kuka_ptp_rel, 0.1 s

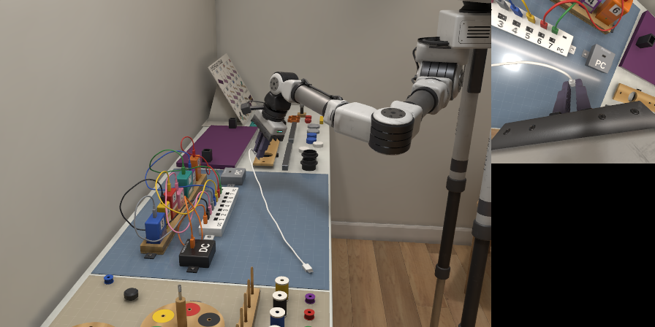R joints -69 80 85 120 -75 -79 -86, 731 35 899, 34 -15 -93, 53 -78 32, 11. Torso joints 631. Base. Camera 551 1435 1381, 15 -93 -34, -99 -15 -2

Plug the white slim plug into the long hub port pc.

PTP_REL {A1 0.71, A2 0.50, A3 0.67, A4 -1.12, A5 3.23, A6 1.52, A7 3.89}
GRIP(0.3)
